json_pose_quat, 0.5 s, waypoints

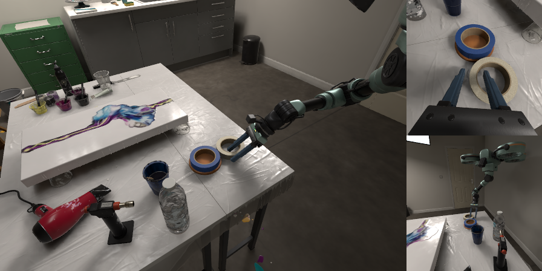R 469 15 764, 66 25 -70, 36 -93 1, 44. Camera 430 580 1349, 19 -73 -66, -97 -22 -4
{"arm": {"position": [0.469, 0.015, 0.764], "rotation": [0.068, -0.907, -0.170, -0.379], "gripper": 0.044}}

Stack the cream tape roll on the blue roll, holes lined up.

{"arm": {"position": [0.470, 0.015, 0.761], "rotation": [0.072, -0.907, -0.167, -0.379], "gripper": 0.004}}
